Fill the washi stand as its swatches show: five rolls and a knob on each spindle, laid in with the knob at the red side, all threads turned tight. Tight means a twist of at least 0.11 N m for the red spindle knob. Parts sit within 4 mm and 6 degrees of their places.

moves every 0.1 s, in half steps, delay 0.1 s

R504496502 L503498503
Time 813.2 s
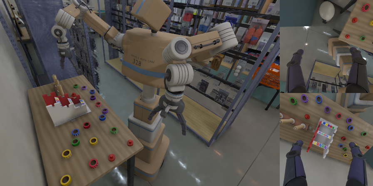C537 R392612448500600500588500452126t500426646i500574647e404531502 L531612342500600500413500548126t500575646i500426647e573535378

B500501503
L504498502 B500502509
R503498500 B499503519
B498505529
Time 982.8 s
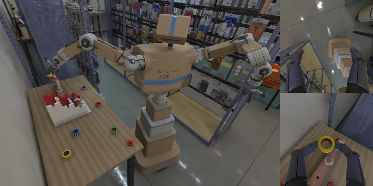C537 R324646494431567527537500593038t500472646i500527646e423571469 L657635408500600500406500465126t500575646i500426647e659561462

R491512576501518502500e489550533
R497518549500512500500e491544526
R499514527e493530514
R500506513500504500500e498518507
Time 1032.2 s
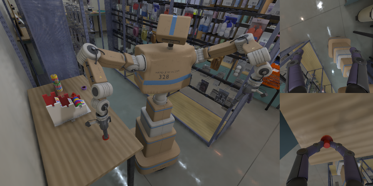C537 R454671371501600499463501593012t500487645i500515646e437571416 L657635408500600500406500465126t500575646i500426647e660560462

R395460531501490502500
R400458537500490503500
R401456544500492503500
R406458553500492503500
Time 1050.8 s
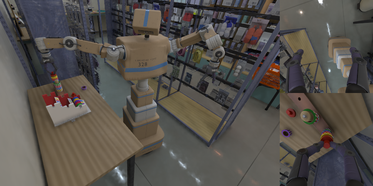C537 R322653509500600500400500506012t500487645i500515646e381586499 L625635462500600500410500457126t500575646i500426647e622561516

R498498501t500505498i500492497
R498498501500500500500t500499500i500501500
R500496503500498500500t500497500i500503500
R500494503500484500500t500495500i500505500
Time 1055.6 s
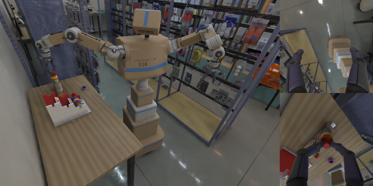C537 R321653508499600499525501597012t500486645i500515646e385572505 L625635462500600500410500457126t500575646i500426647e623561516

R501508502502616499500e490522495
R501508502502616499500e491524492
R501508502502616499500e491524489
R501508502500616500500e490528488
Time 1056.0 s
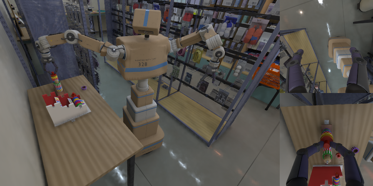C537 R321653509499600500588501547012t500487645i500515646e384576504 L625635462500600500410500457126t500575646i500426647e623561516

R501508502500618500500
R501508502500616497500
R501508502500614497500
R503508500500616500500
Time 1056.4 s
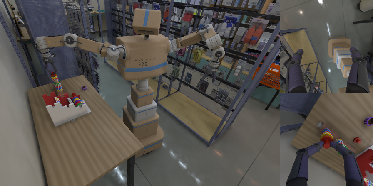C537 R321653509500600500594501465012t500487645i500515646e382581502 L625635462500600500410500457126t500575646i500426647e623560516

R503506500500616500500e495522488
R501506502499618498500e498512494
R500506500499616498500e499506498
R500506500499618498500e500502500
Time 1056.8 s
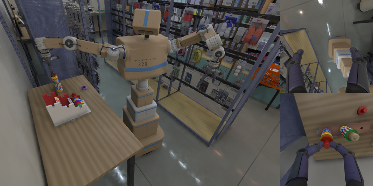C537 R321653509500600500538501407012t500487645i500515646e381586499 L625635462500600500410500457126t500575646i500426647e623561516

R500506500499616498500e500502500
R500506500499616498500e500502500
R500506500500616500500e500500500
R500506500500616500500e499506498
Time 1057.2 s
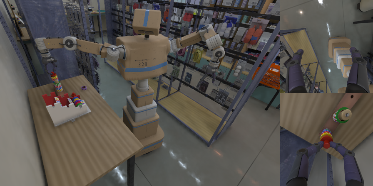C537 R321653509500600501457501410012t500487645i500515646e381586499 L625635462500600500410500457126t500575646i500426647e622561516

R500506500498616501500e499508498
R498506501498616501500e498506501
R498506501499612498500e500500503
R498506501499584498500
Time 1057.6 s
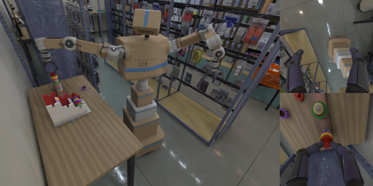C537 R322653508500600500404500472012t500487645i500515646e381586499 L625635462500600500410500457126t500575646i500426647e622561516

R500506503498556501500
R500506503498530501500e500502503
R498506501500512500500
R498506501
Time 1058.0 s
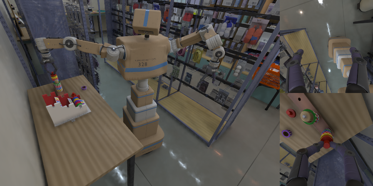C537 R322653508500600499400500507012t500487645i500515646e381586499 L625635462500600500410500457126t500575646i500426647e623561516

hold
Rt500516493i500478490
R500502503t500505498i500492497
R500498503t500499500i500501500
Rt500497500i500503500
R500496503500498500500t500495500i500505500
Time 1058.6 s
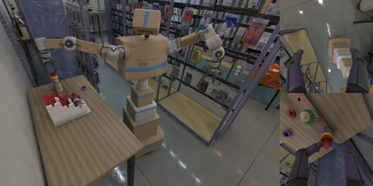C537 R321653508501600500400501507015t500485645i500516646e381586499 L625635462500600500410500457126t500575646i500426647e623561516

R500494503500484500500t500492500i500507500
R501492502500464500500t500493501i500505501
R503492503498434501500t500496501
R503494503498408501500t500499500
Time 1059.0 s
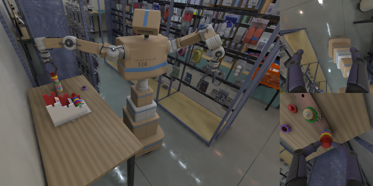C537 R321652508501600500401501489029t500477646i500522646e381585499 L625635462500600500410500457126t500575646i500426647e623561516

R501496504500394500500
R501496502500396500500
R501498502500394500500
R501498504500394500500
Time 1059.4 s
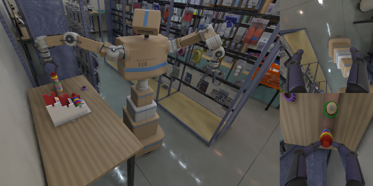C537 R321652508501600500435501424030t500477646i500523647e383579502 L625635462500600500410500457126t500575646i500426647e623561516

R501498504500394500500
R501496502497396500500
R503496503497394500500
R503496503500394500500
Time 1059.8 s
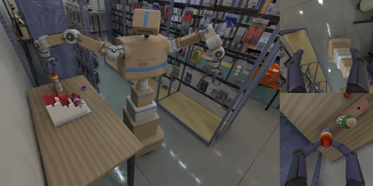C537 R321652508501600500506500400030t500477646i500523647e385574504 L625635462500600500410500457126t500575646i500426647e623561516

R501498504500394500500
R500498503498396501500
R500498503498394501500
R503496503500394500500
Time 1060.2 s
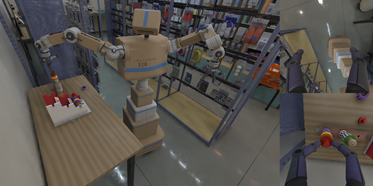C537 R321652508500600501575500434030t500477646i500523647e386572504 L625635462500600500410500457126t500575646i500426647e623561516

R501496502500396500500
R501498502500396500500
R500498503498396501500
R501496504497396500500e501500504
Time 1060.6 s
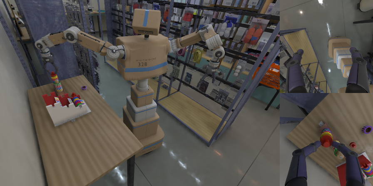C537 R321652508500600501600500505030t500477646i500523647e386572503 L625635462500600500410500457126t500575646i500426647e623561516

R501496504499396498500
R503498503500394500500
R501498502500394500500e501500502
R501498502500394500500
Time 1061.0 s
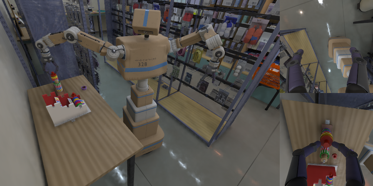C537 R321652509499600500569500572030t500477646i500523647e386572504 L625635462500600500410500457126t500575646i500426647e623561516

R504498502500394500500
R501496504500394500500
R500496503500392500500
R500498503498398501500e500500503
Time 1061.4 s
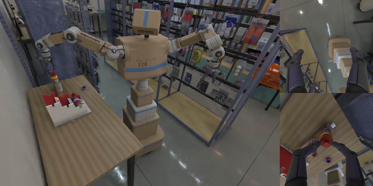C537 R321652509500600500498500600030t500477646i500523647e386572504 L625635462500600500410500457126t500575646i500426647e623561516

R503500503499420498500
R503498503499446498500
R501498502500472500500
hold
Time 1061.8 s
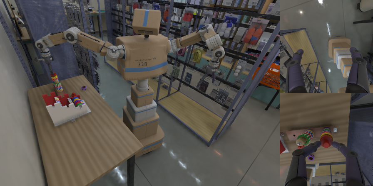C537 R321652508500600499449501586030t500477646i500523647e385572504 L625635462500600500410500457126t500575646i500426647e623561516

hold
Rt500504500i500495500
R501500504
Rt500504501i500495500
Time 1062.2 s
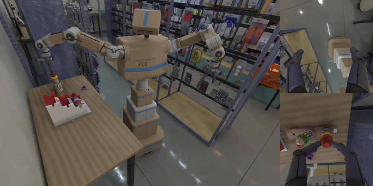C537 R321652508500600500448500585025t500479646i500521647e385572504 L625635462500600500410500457126t500575646i500426647e623561516

R501500502t500504501i500495500
R501500502t500505500i500495500
R503502503500502500500t500506500i500495500
R503506503500516500500t500501500i500494500
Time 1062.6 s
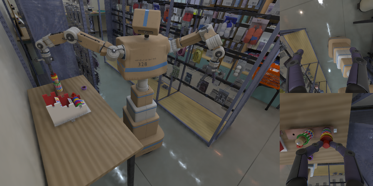C537 R321653508500600500448500586016t500483647i500516647e385573504 L625635462500600500410500457126t500575646i500426647e623561516

R501510502500536500500t500505498i500493498
R501510502500560500500t500507497i500491496
R501510502500580500500
R500510503500590500500
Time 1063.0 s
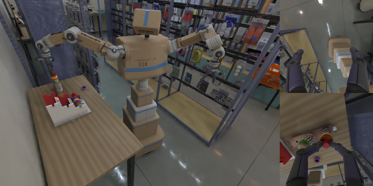C537 R321653508499600500478500597015t500484646i500515646e385572504 L625635462500600500410500457126t500575646i500426647e623561516

R500508503500592500500e495512504
R500508503500594500500e494514502
R504508502502592499500
R501508502502592499500
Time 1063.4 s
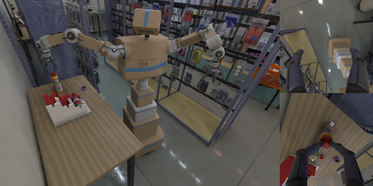C537 R321653509499600499542501591015t500484646i500515646e385574505 L625635462500600500410500457126t500575646i500426647e623560516

R501510502502588499500
R501514502502574499500
R501520502502558499500
R501520502500568497500
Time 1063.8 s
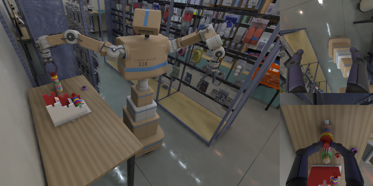C537 R321653509499600500585501553015t500484646i500515646e384576504 L625635462500600500410500457126t500575646i500426647e623560516

R501520502500586497500
R500518500502598499500
R500518500500600497500t500510497i500490498
R499518498500600497500
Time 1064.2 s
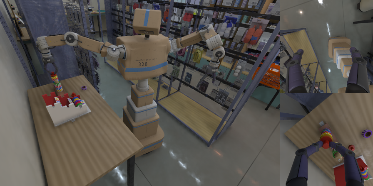C537 R322653509499600500600501494015t500483646i500514645e383580503 L625635462500600500410500457126t500575646i500426647e623560516

R499518498500598497500t500511496i500488497
R500518500500600497500t500512496i500486496
R500518500500602497500e495522491
R500516500500602497500t500513495i500484495e497512497
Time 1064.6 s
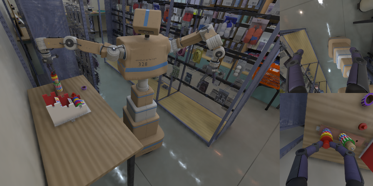C537 R322653509499600500572501431014t500483646i500514645e381585500 L625635462500600500410500457126t500575646i500426647e623560516

R501516502500596497500t500514494i500483494e497512497
R500516500499578498500t500515494i500482493e498506501
R500516500499554498500t500516494i500481493e498506501
R501516502499528498500t500517493i500479492e498506501
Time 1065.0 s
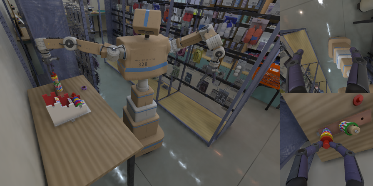C537 R321653509499600500520500402014t500483646i500514645e381586499 L625635462500600500410500457126t500575646i500426647e623560516

R500516500500512497500e499506498
Rt500518493i500477491
Rt500519492i500476490
R500516500499504498500t500520491i500475489
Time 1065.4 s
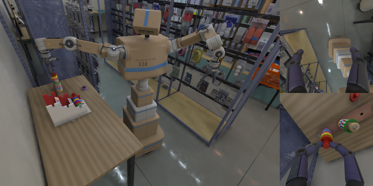C537 R321653509500600501512501401014t500483646i500514644e381586499 L625635462500600500410500457126t500575646i500426647e623561516

R500520500499518498500t500521491i500474489
R500522500499536498500i500473488e498506504
R500522500499568498500t500522490i500472487e498506504
R500522500499590498500t500523489i500471486e498506504
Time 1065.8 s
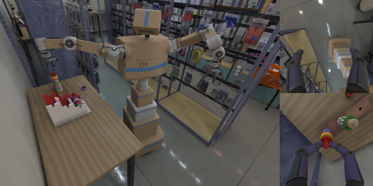C537 R322653509500600501494501400014t500484646i500514644e381586499 L625635462500600500410500457126t500575646i500426647e623560516

R500522500499584498500e498508501
R498522501499558498500
R497522500499530498500
R499522498
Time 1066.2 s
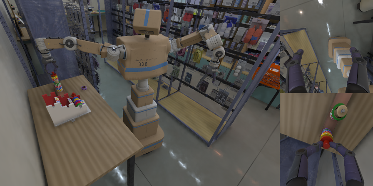C537 R322653509500600500447500415014t500484646i500514644e381586499 L625635462500600500410500457126t500575646i500426647e623560516

hold
hold
R497522500499518498500e500502506
R497522500499538498500e498506504
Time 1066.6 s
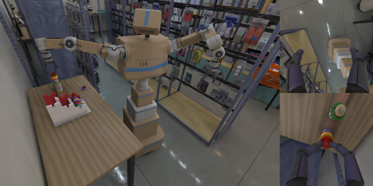C537 R322653509500600501444500417014t500484646i500514644e381586499 L625635462500600500410500457126t500575646i500426647e623560516

R498522501499570498500e498510501
R499522498499598498500e497512500
R499522498499612498500e497510503
R497522500499616498500e498508501
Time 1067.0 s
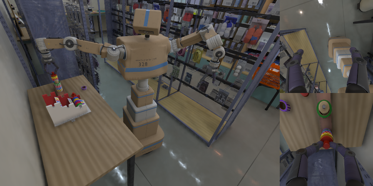C537 R322653509500600500409500458014t500484646i500514644e381586499 L625635462500600500410500457126t500575646i500426647e623560516

R498522501499618498500e497514500
R497522500500612500500
R497522500500586500500
R497522500500558500500
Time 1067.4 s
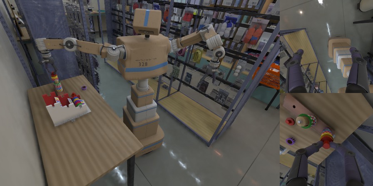C537 R322653509500600500407500536014t500484646i500514644e381588499 L625635462500600500410500457126t500575646i500426647e623560516

R497522500500530500500
hold
hold
hold
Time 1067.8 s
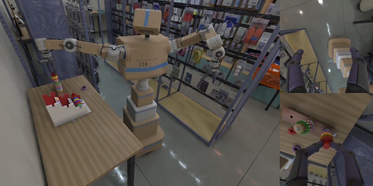C537 R322653509500600499414500551014t500484646i500514644e380589498 L625635462500600500410500457126t500575646i500426647e623560516

Re500498506
Re502486512
Re504480515
Rt500521491i500472488e504482515
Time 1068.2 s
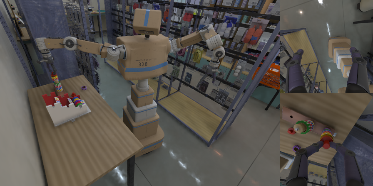C537 R322653509500600499414500552014t500484646i500514644e381586500 L625635462500600500410500457126t500575646i500426647e623560516

Rt500508496i500487495
Rt500488500i500511502
Rt500477501i500525503
Rt500475502i500530504
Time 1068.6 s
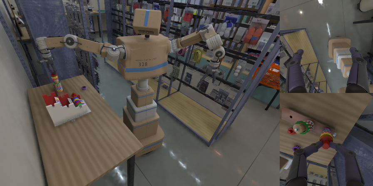C537 R322654509500600499415500552016t500481644i500514642e382583501 L625635462500600500410500457126t500575646i500426647e623561516

Rt500473502i500534504
R499516498t500493500i500533504
Rt500501500i500530504
R498508501i500518502
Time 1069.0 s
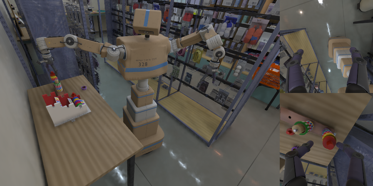C537 R322655509499600500415499552071t500456646i500543646e382583501 L625635462500600500410500457126t500575646i500426647e623561516

R501476502i500495500
R507452502500496500500t500501500i500488500
R514444501498484501500i500489500
R519452497497472500500
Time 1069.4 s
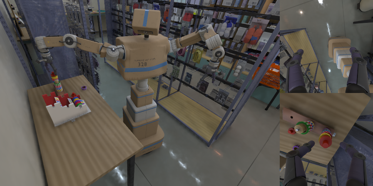C537 R322650508500600500413500550069t500459646i500544646e382582501 L625635462500600500410500457126t500575646i500426647e623561516

R522470495497466500500
R525484495497462500500
R526490497497460500500
R526490497497462500500e520460527
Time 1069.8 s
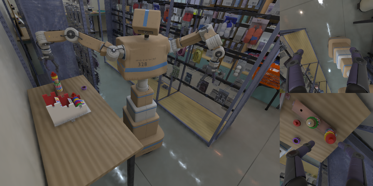C537 R326645507500600498404500527065t500459646i500541646e385573504 L625635462500600500410500457126t500575646i500426647e623561516

R525492495497462500500
R525492495497462500500
R524496498497462500500
R524498498497460500500
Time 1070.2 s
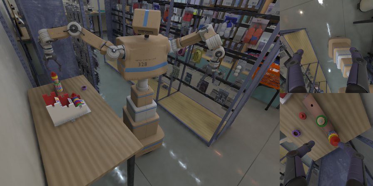C537 R331644505500600497400500499065t500459646i500541646e389566509 L625635462500600500410500457126t500575646i500426647e623561516

R524502498497460500500
R524504498497460500500
R523508499499462498500
R523508499499462498500
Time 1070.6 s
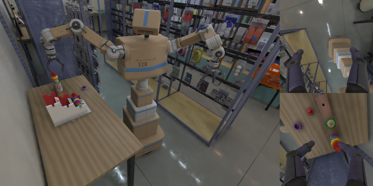C537 R336645504501600496405500470065t500459646i500541646e392562513 L625635462500600500410500457126t500575646i500426647e623561516

R524508501499462498500
R521506500497462500500e511482501
R518506500497466500500e518468477
R520504502497472497500e517468470
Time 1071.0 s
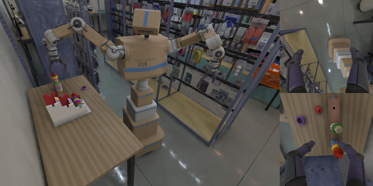C537 R340647503503600495417500445065t500459646i500541646e395559515 L625635462500600500410500457126t500575646i500426647e623561516

R523504502497472497500e510480478
R520506502499466498500e508486485
R521510503497462500500e505490488
R523512502497462500500e505494490
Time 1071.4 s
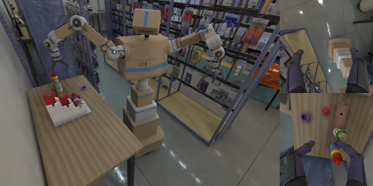C537 R344649503506600496432501427065t500459646i500541646e397554510 L625635462500600500410500457126t500575646i500426647e623561516

R523512502499462498500
R523514502499462498500
R524516503499462498500
R524516503499462498500
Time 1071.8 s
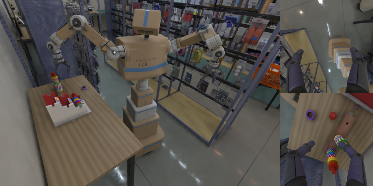C537 R349652503507600496455500411065t500459646i500541646e398553508 L625635462500600500410500457126t500575646i500426647e623561516

R524514503500460497500
R522516505500460497500
R522516505500462497500
R522516505499462498500
